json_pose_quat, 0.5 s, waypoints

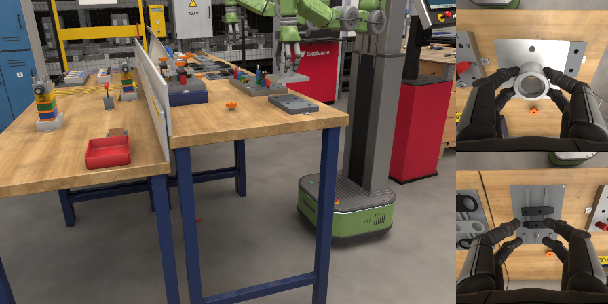R 530 -412 1069, 0 0 -100, 0 100 0, 36, tips 19 -26 146, 18 26 147, -18 26 147, -18 -26 146. L 537 342 1019, 1 1 -100, 3 100 1, 35, tips 19 24 146, 18 -27 146, -18 -28 146, -18 26 146. Base. Camera 1121 1596 1225, -24 -90 -37, -96 27 -4
{"right": {"position": [0.530, -0.412, 1.069], "rotation": [0.001, 0.001, -1.000, -0.001], "gripper": 0.036, "thumb": [0.019, -0.026, 0.146], "index": [0.018, 0.026, 0.147], "middle": [-0.018, 0.026, 0.147], "ring": [-0.018, -0.026, 0.146]}, "left": {"position": [0.537, 0.342, 1.019], "rotation": [0.003, 0.014, 1.000, 0.003], "gripper": 0.035, "thumb": [0.019, 0.024, 0.146], "index": [0.018, -0.027, 0.146], "middle": [-0.018, -0.028, 0.146], "ring": [-0.018, 0.026, 0.146]}, "base": [0.000, 0.000, 0.000]}

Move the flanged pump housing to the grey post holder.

{"right": {"position": [0.530, -0.413, 1.069], "index": [0.018, 0.026, 0.146]}, "left": {"position": [0.537, 0.392, 0.975], "rotation": [0.005, 0.014, 1.000, 0.006], "gripper": 0.019, "thumb": [0.017, -0.003, 0.134], "index": [0.022, 0.014, 0.126], "middle": [-0.014, 0.014, 0.125], "ring": [-0.014, -0.015, 0.125]}}
